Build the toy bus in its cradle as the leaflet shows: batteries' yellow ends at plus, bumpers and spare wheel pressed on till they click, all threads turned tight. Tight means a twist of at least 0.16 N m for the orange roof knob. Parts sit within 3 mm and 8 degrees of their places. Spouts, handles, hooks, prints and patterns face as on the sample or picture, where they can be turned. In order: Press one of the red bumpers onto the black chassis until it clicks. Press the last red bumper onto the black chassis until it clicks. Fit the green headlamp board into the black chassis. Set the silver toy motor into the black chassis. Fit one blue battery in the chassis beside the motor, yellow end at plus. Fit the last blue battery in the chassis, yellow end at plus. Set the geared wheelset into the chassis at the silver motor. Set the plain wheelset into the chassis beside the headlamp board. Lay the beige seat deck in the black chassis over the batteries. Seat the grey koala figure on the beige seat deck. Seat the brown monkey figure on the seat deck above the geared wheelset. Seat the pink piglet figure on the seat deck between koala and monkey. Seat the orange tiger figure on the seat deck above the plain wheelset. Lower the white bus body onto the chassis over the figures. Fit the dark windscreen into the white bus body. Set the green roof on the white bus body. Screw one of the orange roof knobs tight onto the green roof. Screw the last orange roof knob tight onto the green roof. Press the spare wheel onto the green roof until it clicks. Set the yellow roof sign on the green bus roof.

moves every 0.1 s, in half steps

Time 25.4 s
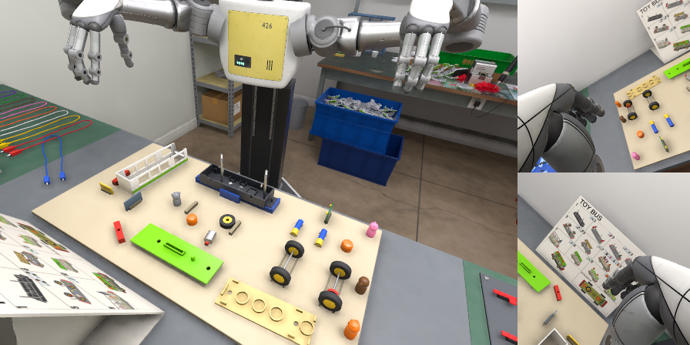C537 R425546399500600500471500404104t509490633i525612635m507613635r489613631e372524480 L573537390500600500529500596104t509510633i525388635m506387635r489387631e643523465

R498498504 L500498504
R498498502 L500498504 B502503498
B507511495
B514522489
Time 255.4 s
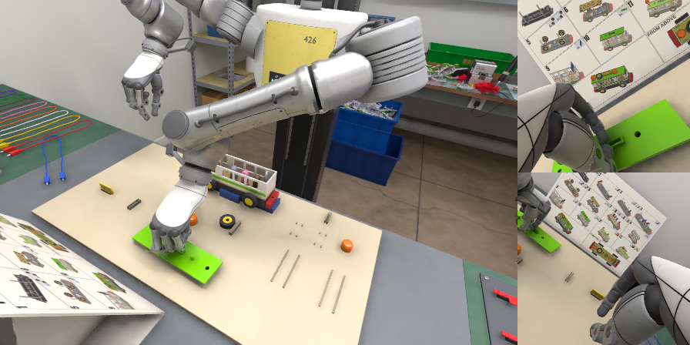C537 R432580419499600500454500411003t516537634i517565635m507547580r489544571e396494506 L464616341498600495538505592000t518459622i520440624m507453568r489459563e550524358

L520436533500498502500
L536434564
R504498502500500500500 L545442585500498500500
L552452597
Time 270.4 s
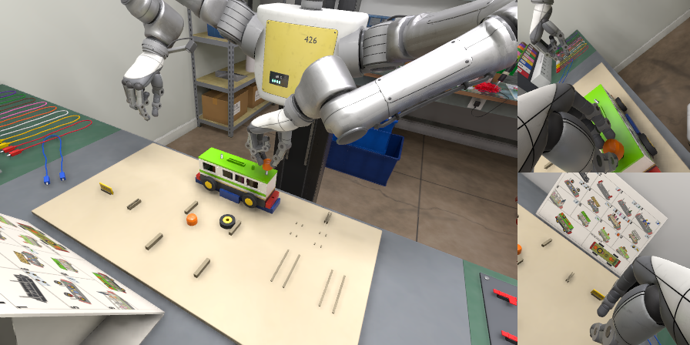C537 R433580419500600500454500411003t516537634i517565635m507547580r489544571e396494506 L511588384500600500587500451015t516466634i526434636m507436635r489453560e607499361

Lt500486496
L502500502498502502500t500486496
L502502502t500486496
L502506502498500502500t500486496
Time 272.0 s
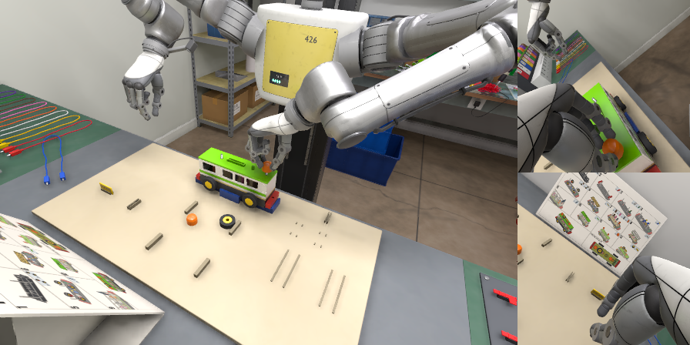C537 R433580419500600500454500411003t516537634i517565635m507547580r489544571e396494506 L511590384498600499587501451015t516466634i527434636m506437634r489453560e607501360

L502510500t502479493
L502500500t502479493
L502494500t502480494
L502486502t502481494
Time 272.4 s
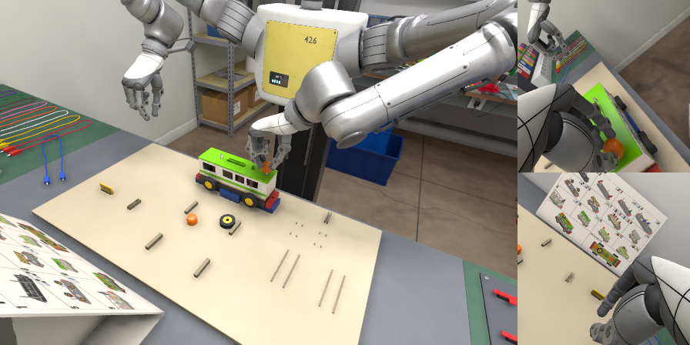C537 R432580419500600500454500411003t516537634i517565635m507547580r489544571e396494506 L511590384498600499587501451013t516465634i527433636m506437635r489453560e607500360

L502484504t501488497i497510497m500505498
L502490504t501488497
Lt501487497
Lt501487496
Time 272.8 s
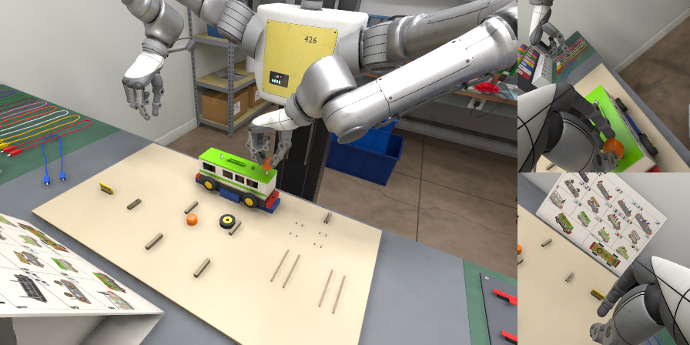C537 R432580419500600500454500411003t516537634i517565635m507547580r489544571e396494506 L511588384498600499587501450014t516465634i526433636m506437635r489453560e608499361

Lt501487496
Lt501487496
Lt501487496
Lt501487496
Lt501487496
Lt501487496
Lt501487496
L504500502t500487496
Lt500487496
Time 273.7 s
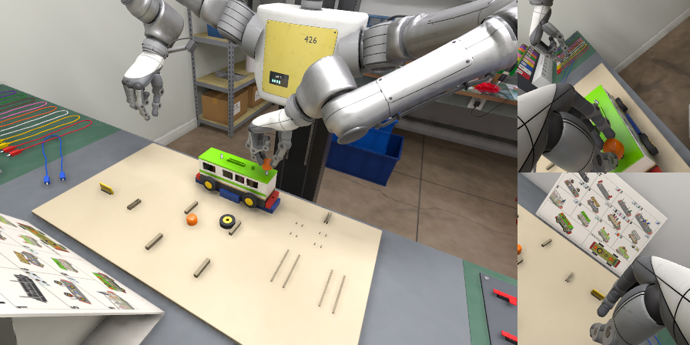C537 R432580419500600500454500411003t516537634i517565635m507547580r489544571e396494506 L511588384498600499587501450014t516465634i526433636m506437635r489453560e608499361

L502502500498500502500t500487496
L502504500496500504500t500487496
L504506502t500487496
L502506502t500487496
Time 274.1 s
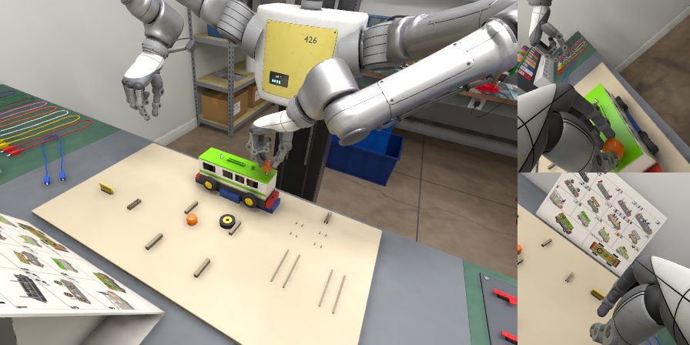C537 R432580419500600500454500411003t516537634i517565635m507547580r489544571e396494506 L511589384497600497587502450014t516465634i526433636m506437635r489453560e608500361

Lt500487496
L500502502t500487496
Lt500487496
L502500500t500487496
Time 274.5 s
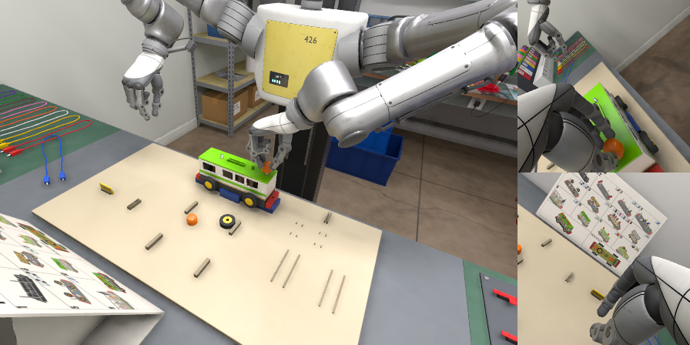C537 R432580419500600500454500411003t516537634i517565635m507547580r489544571e396494506 L511590384497600497587502450014t516465634i526433636m506437635r489453560e608500360

Lt500487496
L504500500t500487496
L506500502t500487496
L504500504t500487496
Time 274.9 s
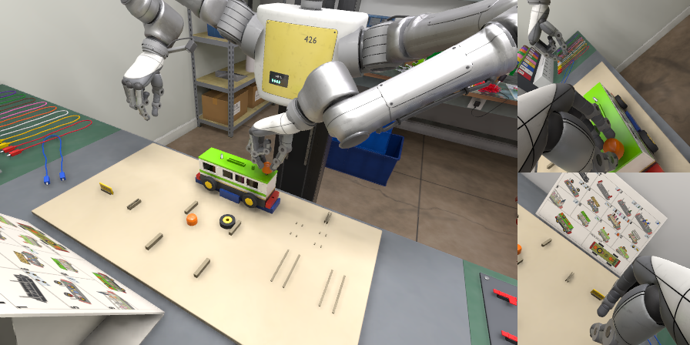C537 R432580419500600500454500411003t516537634i517565635m507547580r489544571e396494506 L511590383496600497587502451014t516465634i526433636m506437635r489453560e608500360

L502500506t500485495m501506496
Lt500483494i498512496m500507496
L500498504t499488496i499510497m500505497
L498498500t499488497
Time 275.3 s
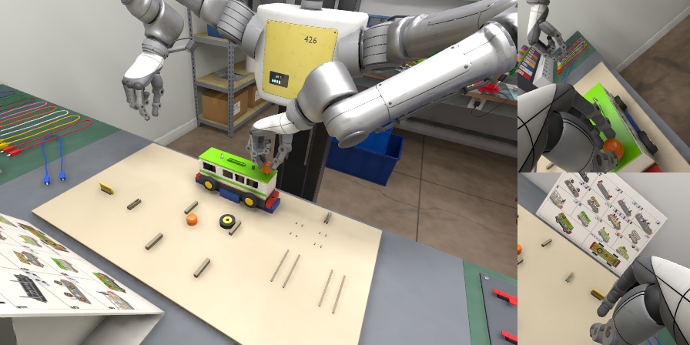C537 R432580419500600500454500411003t516537634i517565635m507547580r489544571e396494506 L511590384496600497587502451014t516465634i527433636m506437634r489453560e608500360

L500500498t499488497
L502500498t499487496
L504500500t500486496
Lt500486496i497510497
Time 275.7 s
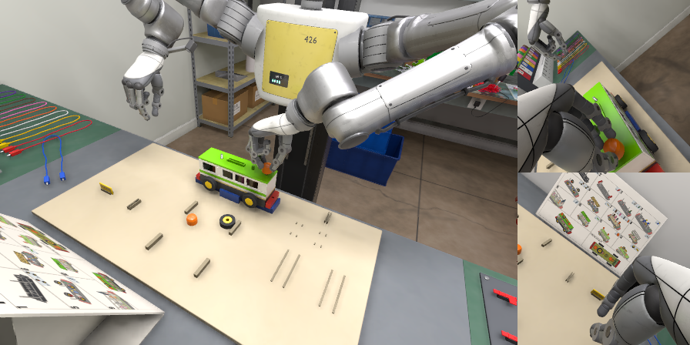C537 R432580419500600500454500411003t516537634i517565635m507547580r489544571e396494506 L511590383496600497587502450013t516465634i527433636m506438634r489453560e608500360

L504502504t500486496
L502504504t499486496
L502506502t499487496
L502508502t499487496
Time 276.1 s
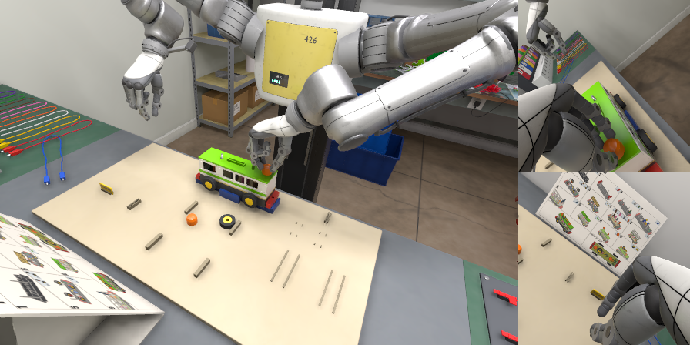C537 R432580419500600500454500411003t516537634i517565635m507547580r489544571e396494506 L511592384496600497587502451013t516465634i526433636m506438634r489453560e608501360

L502506502t499487496
Lt499486495i498511496
Lt500483495i498512496m501506498
Lt500481494i498513496m500507498
L502502502500504500500t500481494i497513496
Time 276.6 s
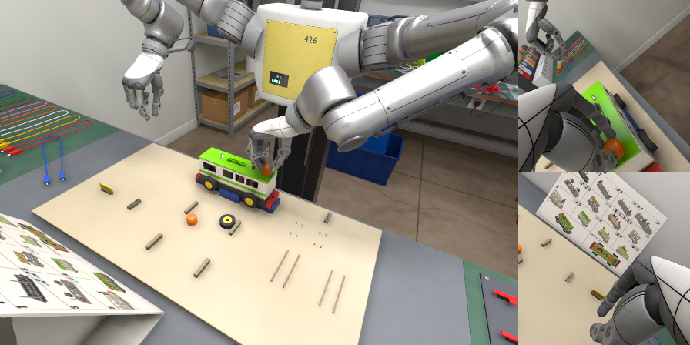C537 R432580419500600500454500411003t516537634i517565635m507547580r489544571e396494506 L511592384496600497587502451013t516465634i527434636m506438634r489453560e608501360

L502502502500520500500t500481493m500507497
L502502502500542498500t500480493
L502504502500572498500t500481493e465544478
L500504502500596498500t500481494i497514495
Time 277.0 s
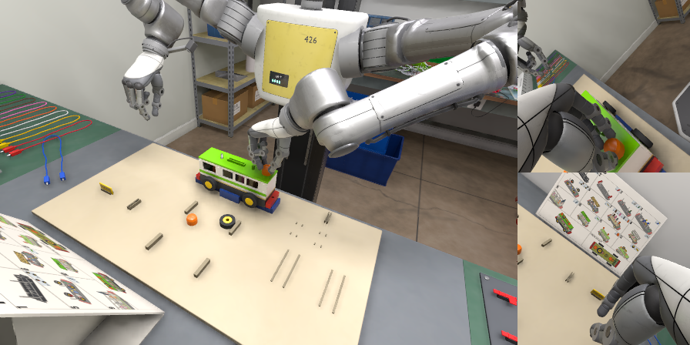C537 R432580419500600500454500411003t516537634i517565635m507547580r489544571e396494506 L510592384496600498567501426012t516464634i527433636m506438634r489453560e605508357

L500504504500608500500t500481494
L502504504500610500500t500481494
L502502504500610498500t500481493
L502502504498610498500t500481493
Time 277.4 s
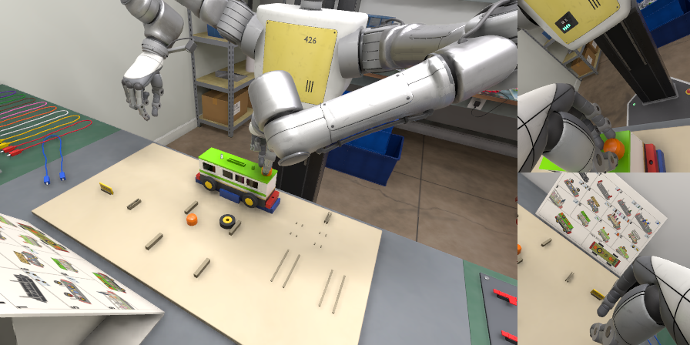C537 R432580419500600500454500411003t516537634i517565635m507547580r489544571e396494506 L510592384495600502493501400013t516465634i527434636m506438634r489453560e586514353

L504502504498610500500t500481493
L504502504500608500500t500481493e401496512
L504502502500608498500t500480494i497513496
L504502502498610498500t500480494m500506498
